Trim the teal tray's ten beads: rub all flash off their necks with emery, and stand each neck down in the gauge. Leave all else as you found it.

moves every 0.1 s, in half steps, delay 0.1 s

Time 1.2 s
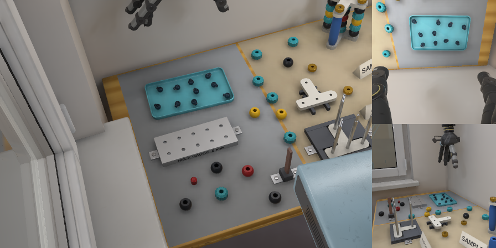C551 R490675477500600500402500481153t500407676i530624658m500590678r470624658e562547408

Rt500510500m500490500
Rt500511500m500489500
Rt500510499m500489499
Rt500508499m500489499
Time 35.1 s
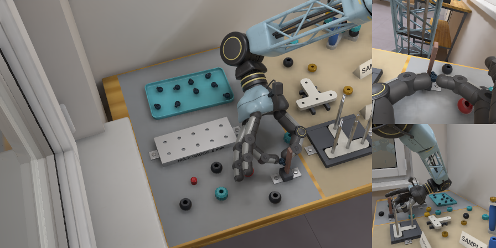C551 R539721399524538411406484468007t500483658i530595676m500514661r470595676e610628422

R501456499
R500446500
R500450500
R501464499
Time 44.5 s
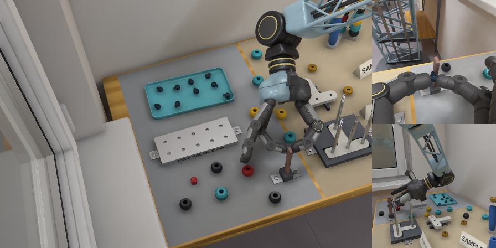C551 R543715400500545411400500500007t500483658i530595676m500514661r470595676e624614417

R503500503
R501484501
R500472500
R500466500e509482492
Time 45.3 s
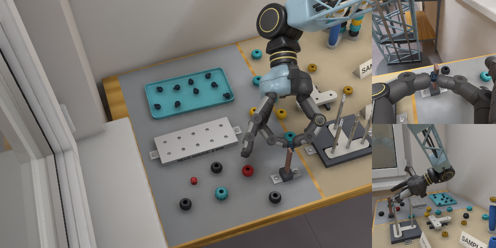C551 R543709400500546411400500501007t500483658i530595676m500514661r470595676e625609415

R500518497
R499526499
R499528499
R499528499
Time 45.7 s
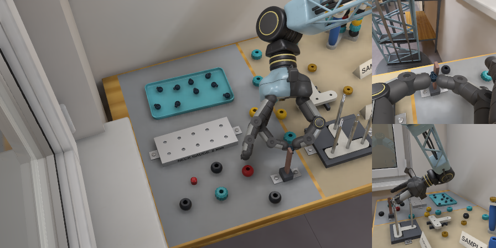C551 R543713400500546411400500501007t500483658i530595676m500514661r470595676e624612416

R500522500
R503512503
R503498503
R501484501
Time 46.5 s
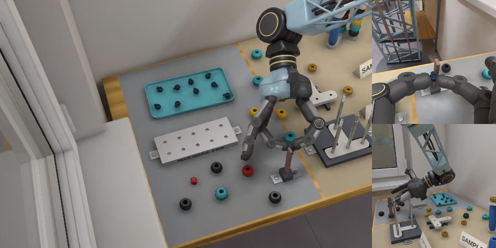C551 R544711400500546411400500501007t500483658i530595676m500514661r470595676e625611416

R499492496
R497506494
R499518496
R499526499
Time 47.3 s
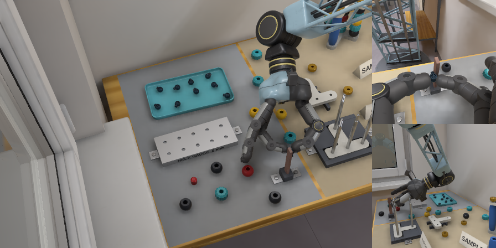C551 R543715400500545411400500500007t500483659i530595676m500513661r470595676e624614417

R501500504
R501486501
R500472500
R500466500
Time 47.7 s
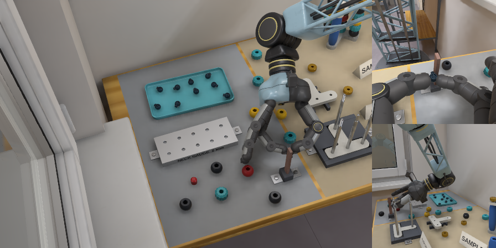C551 R544714400500546411400500500007t500483658i530595676m500513661r470595676e624612416

R501470501e510486493
R501480501
R500488503
R498494504
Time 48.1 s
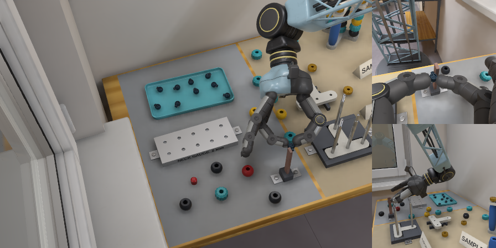C551 R544709401500546411400500501007t500483658i530595676m500513661r470595676e625609415

hold
R501500501
hold
hold
R499500496498500504500
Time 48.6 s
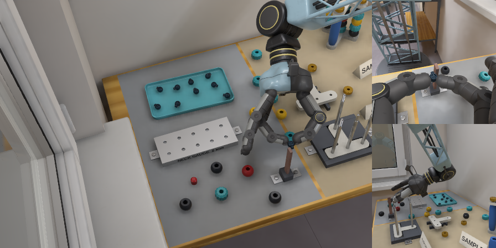C551 R544708401500546411400500501007t500483658i530595676m500513661r470595676e625609415

R498500491495500507500
R498506491497500506500
R497512494
R500520497
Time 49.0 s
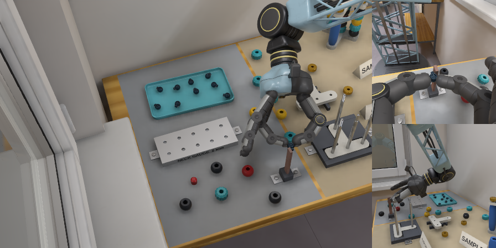C551 R543709400498544410400497500007t500483658i530595676m500513661r470595676e626611416

R500526497
R500530497
R499530499
R500524500
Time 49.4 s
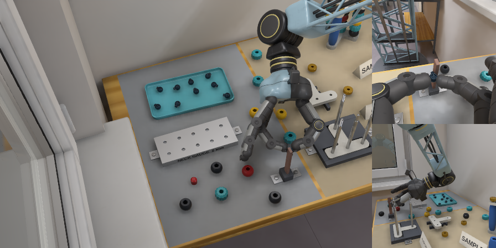C551 R543714400498544410400497501007t500483658i530595676m500513661r470595676e626615417

R503514503
R503498503
R500484503
R499470501
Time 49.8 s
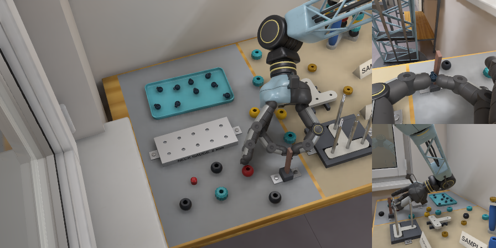C551 R544716400498544410400497501007t500483658i530595676m500513661r470595676e626615417

R500464500
R500468497
R499476496
R497492497
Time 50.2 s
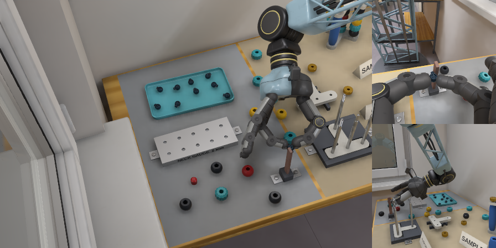C551 R543710400498544410400497501007t500483658i530595676m500513661r470595676e626611416

R499506499
R499518499
R499526499
R499530499
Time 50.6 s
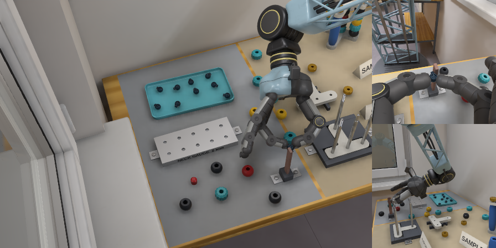C551 R543711400498544410400497501007t500483658i530595676m500513661r470595676e626613416

R499530499
R500524500
R503514503
R503500503
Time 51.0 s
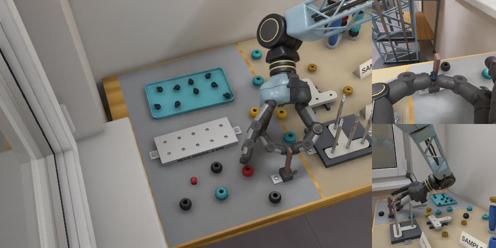C551 R543716400498544410400497500007t500483659i530595676m500513661r470595676e625616418

R501484501
R500470500
R500464500
R499468499
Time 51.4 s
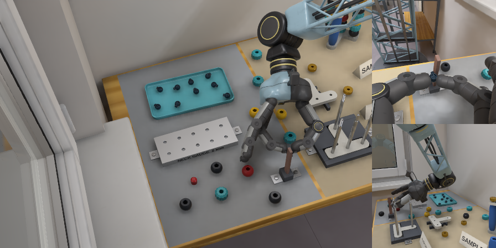C551 R543713400498544410400497501007t500483659i530595676m500513661r470595676e626612416

R499476499e507490496
R497492497
R499506496
R497520497
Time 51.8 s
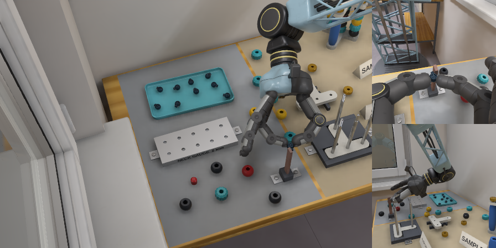C551 R543709400498544410400497500007t500483658i530595676m500513661r470595676e626611416

R499526499
R499530499
R499530499
R501524501
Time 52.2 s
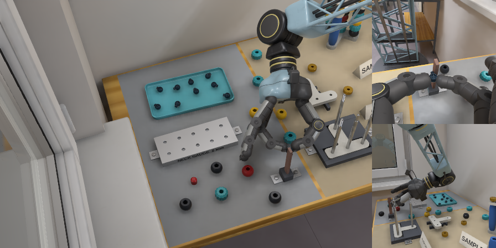C551 R543713400498544410400497500007t500483659i530595676m500513661r470595676e626614417

R503514503
R503498503
R501484501
R500470500
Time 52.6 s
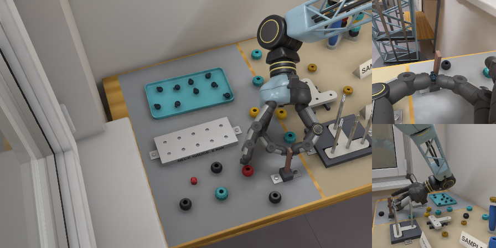C551 R543717400498544410400497501007t500483659i530595676m500513661r470595676e625616418

R500464500
R500470500
R501478501
R501488504
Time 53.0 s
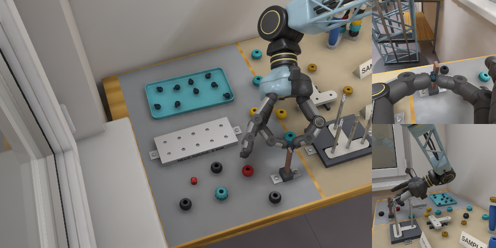C551 R543710401498544410400497501007t500483659i530595676m500513661r470595676e626611416

R501494504
R500498503
hold
hold
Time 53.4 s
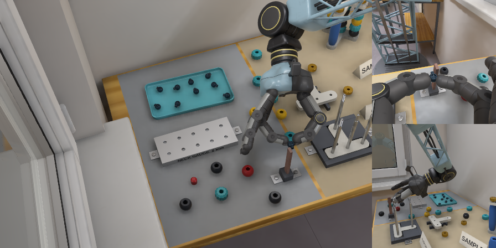C551 R544708401498544410400497501007t500483659i530595676m500513661r470595676e626611416

hold
R499500496504502496500
R498500491510504493500
R496502490509502495500
R497508494
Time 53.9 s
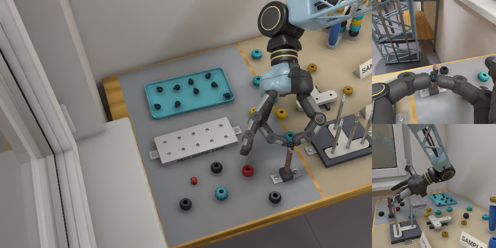C551 R543708400498547412400499502007t500483659i530595676m500513661r470595676e626608415

R497518497
R497526497
R499530499
R499528499
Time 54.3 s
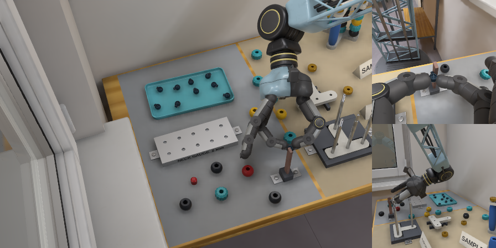C551 R543712400498548412400500502007t500483659i530595676m500513661r470595676e625609415

R500522500
R500514503
R501500504
R501484501
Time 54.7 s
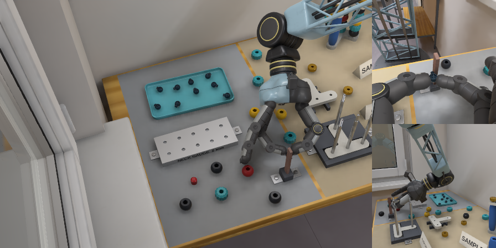C551 R543716400498548412400500502007t500483659i530595676m500513661r470595676e624612416

R500472500
R500466500
R500468500
R500476497e507488493
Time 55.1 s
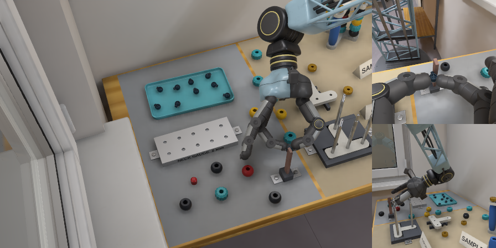C551 R543711401498549413400500502007t500483659i530595676m500513661r470595676e625607414

R499492496e504500499
R499508496e500506503
R497518497e497512506
R497526497e497520508
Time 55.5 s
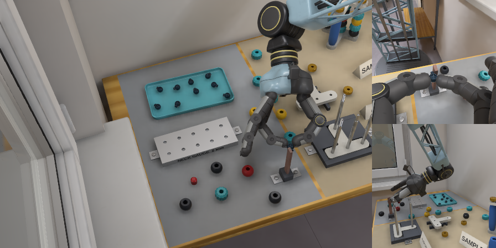C551 R543710400498549413400500502007t500483659i530595676m500513661r470595676e625608415

R497530497
R499528499
R500522500
R500514503
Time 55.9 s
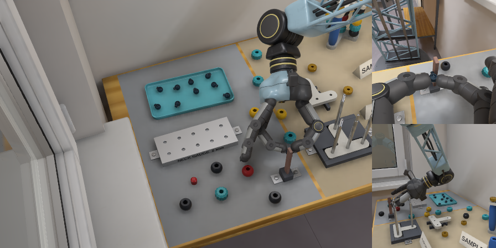C551 R543715400498548412400500502007t500483659i530595676m500513661r470595676e625611416

R501500504
R501484501
R500472500
R500466500
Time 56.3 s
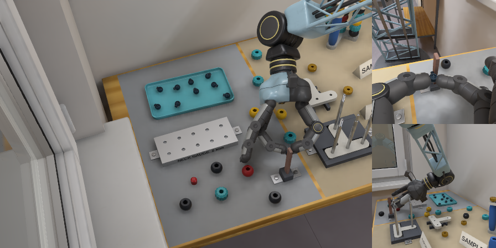C551 R543715400498548412400500502007t500483659i530595676m500513661r470595676e625611416

R501470501
R501478501
R500488503
R501496504
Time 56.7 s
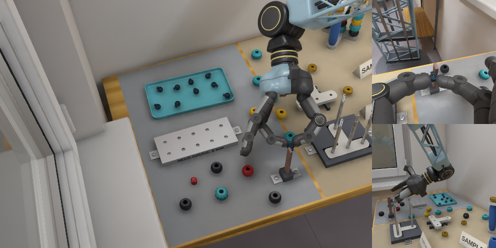C551 R543709401498549413400500502007t500483659i530595676m500513661r470595676e626607414

hold
hold
hold
R500500500505492512500
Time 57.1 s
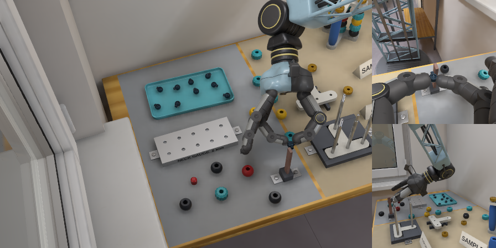C551 R543708401498548413400500502007t500483659i530595676m500513661r470595676e626607414

R501500499511484525500
R501500499513480532500
R503502500512478535500
R503502500509480537500
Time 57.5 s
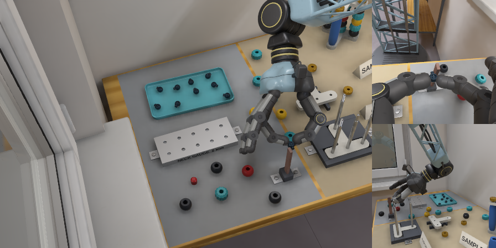C551 R544709401499554416402482490007t500483659i530595676m500513661r470595676e630607414

R504502499507480537500
R503502500507482537500
R501502501505484536500e545530502
R503502500503486533500
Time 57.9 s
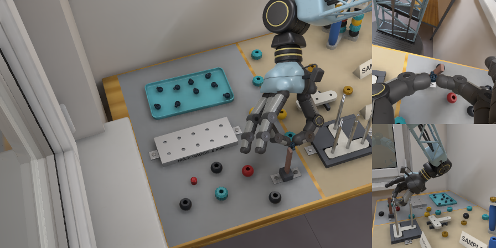C551 R544709401495559419413457474007t500483659i530595676m500513661r470595676e639612414

R503504500500488527500
R501502499498494515500
R500500500500498506500
hold
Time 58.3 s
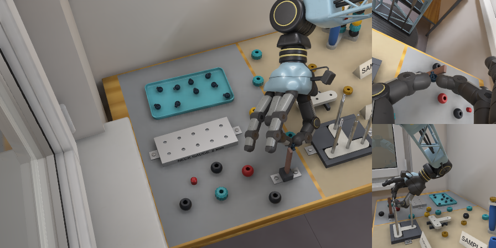C551 R545710401492557419423444468007t500483659i530595676m500513661r470595676e643616414

hold
hold
R500494506
R494488514m500486491r500499501
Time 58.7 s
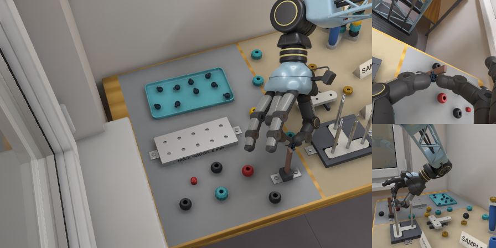C551 R544709402492558419423444468007t500483659i530595676m500513661r470595676e643616414

R483484520503496500500t500509495m500486492
R468484521510490499500
R440494517520478498500m500487493
R416510511528468501500
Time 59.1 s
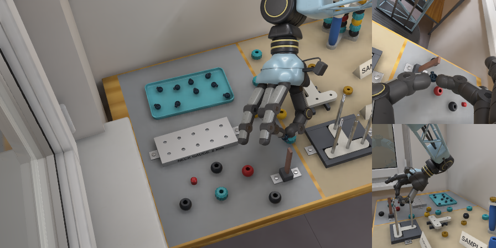C551 R540707406496562421425446462007t500483659i530595676m500513661r470594676e638614415

R399522508535462506500
R395522506538460509500
R394520504537458515500t500508495e393486497
R395522506537456520500e407492495
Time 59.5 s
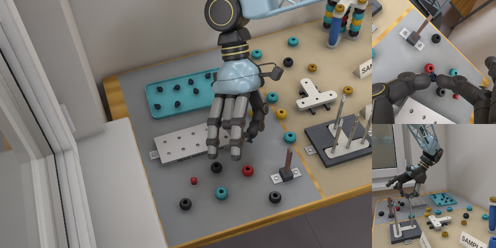C551 R516712408513581443446458427007t500483659i530595676m500513661r470594677e609610417

R398524506536454524500e420494492
R396522507534454529500e428498492
R396524507529454533500e444504494
R400524509527452535500e455512498
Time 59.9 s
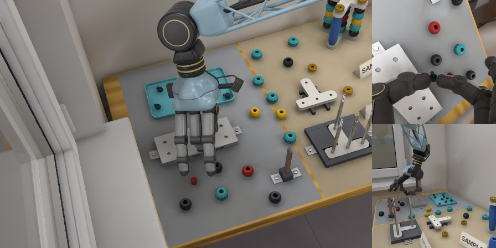C551 R494717411512594468482470406007t500483659i530595676m500513661r470594677e593611415

R406522507521454535500e467520503
R418520507517458533500e478526506
R443524506510470526500
R467526503506484516500
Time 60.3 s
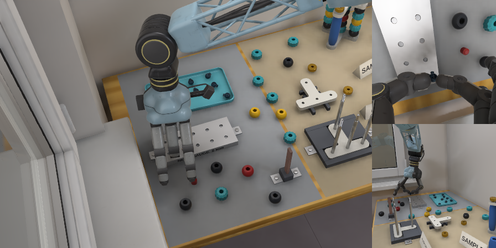C551 R477722412498598481516481403007t500483659i530595676m500513661r470594677e587616416

R487518501502494509500
R497506500
hold
R500498500500500500500
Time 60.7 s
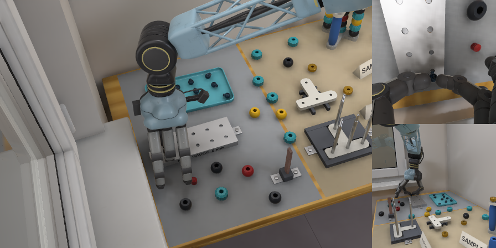C551 R475724413495598481519483403007t500483659i530595676m500513661r470594677e587618417

R500500500
hold
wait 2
R501506499501500499500
R501510499
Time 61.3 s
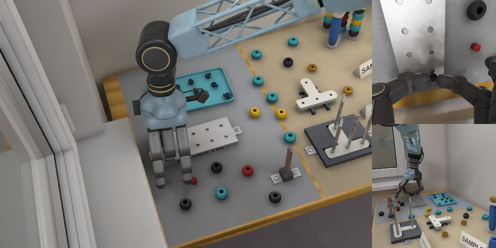C551 R475724413496598482519483403007t500483659i530595676m500513661r470594677e587618417

R499508499498500504500
R500504500498502513500
R503502500496502517500
R504500502496504520500
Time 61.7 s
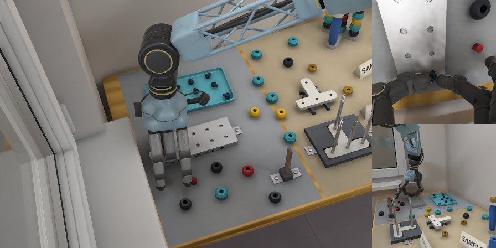C551 R475726412491598481520483403007t500483659i530595676m500513661r470594677e591619418

R504502502495504521500
R504502502495504521500
R504502502495504521500
R504502502496504520500e556528511
